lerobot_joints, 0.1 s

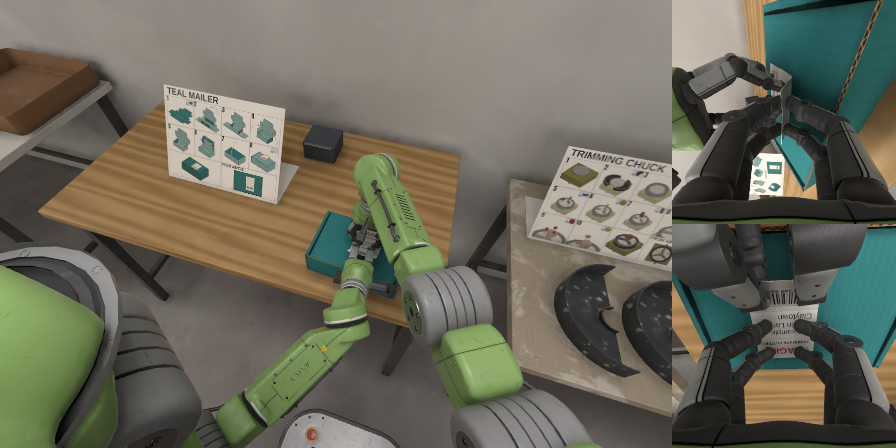R joints -30 35 35 20 31 -105 -23, 587 89 877, 5 -1 -100, 6 100 0, 23, tips 19 -20 146, 18 19 146, -18 20 147, -18 -20 146. L joints -30 -21 13 106 -28 -57 63, 525 92 885, 88 9 -47, -47 0 -88, 0, tips 18 7 146, 18 -5 147, -18 -6 146, -18 6 146. Torso joints 746. Base. Camera 103 24 1584, 57 19 -80, 31 -95 0
{"right_j1.pos": -30.3, "right_j2.pos": 34.7, "right_j3.pos": 34.9, "right_j4.pos": 19.7, "right_j5.pos": 31.5, "right_j6.pos": -105.2, "right_j7.pos": -23.0, "right_grip.pos": 18, "right_thumb_x.pos": 18.7, "right_thumb_y.pos": -19.9, "right_thumb_z.pos": 146.4, "right_index_x.pos": 18.4, "right_index_y.pos": 18.7, "right_index_z.pos": 146.2, "right_middle_x.pos": -18.4, "right_middle_y.pos": 19.5, "right_middle_z.pos": 146.8, "right_ring_x.pos": -18.4, "right_ring_y.pos": -20.0, "right_ring_z.pos": 146.5, "left_j1.pos": -29.9, "left_j2.pos": -21.2, "left_j3.pos": 12.6, "left_j4.pos": 105.6, "left_j5.pos": -27.5, "left_j6.pos": -57.5, "left_j7.pos": 62.6, "left_grip.pos": 0, "left_thumb_x.pos": 18.4, "left_thumb_y.pos": 6.9, "left_thumb_z.pos": 146.1, "left_index_x.pos": 18.4, "left_index_y.pos": -4.6, "left_index_z.pos": 146.6, "left_middle_x.pos": -18.4, "left_middle_y.pos": -6.1, "left_middle_z.pos": 146.0, "left_ring_x.pos": -18.4, "left_ring_y.pos": 6.0, "left_ring_z.pos": 145.7, "t1.pos": 745.8, "forward.pos": 0.0, "left.pos": 0.0, "turn_left.pos": 0.0}

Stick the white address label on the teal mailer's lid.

{"right_j1.pos": -30.3, "right_j2.pos": 33.8, "right_j3.pos": 34.7, "right_j4.pos": 20.2, "right_j5.pos": 30.9, "right_j6.pos": -104.2, "right_j7.pos": -23.4, "right_grip.pos": 21, "right_thumb_x.pos": 18.3, "right_thumb_y.pos": -20.0, "right_thumb_z.pos": 146.7, "right_index_x.pos": 18.4, "right_index_y.pos": 22.8, "right_index_z.pos": 148.1, "right_middle_x.pos": -18.4, "right_middle_y.pos": 19.8, "right_middle_z.pos": 146.9, "right_ring_x.pos": -18.4, "right_ring_y.pos": -19.5, "right_ring_z.pos": 146.8, "left_j1.pos": -30.0, "left_j2.pos": -21.6, "left_j3.pos": 13.1, "left_j4.pos": 106.6, "left_j5.pos": -27.1, "left_j6.pos": -58.1, "left_j7.pos": 62.4, "left_grip.pos": 0, "left_thumb_x.pos": 18.4, "left_thumb_y.pos": 8.0, "left_thumb_z.pos": 146.2, "left_index_x.pos": 18.4, "left_index_y.pos": -5.5, "left_index_z.pos": 146.6, "left_middle_x.pos": -18.4, "left_middle_y.pos": -7.0, "left_middle_z.pos": 145.9, "left_ring_x.pos": -18.4, "left_ring_y.pos": 7.1, "left_ring_z.pos": 145.8, "t1.pos": 745.6, "forward.pos": 0.0, "left.pos": 0.1, "turn_left.pos": 0.0}
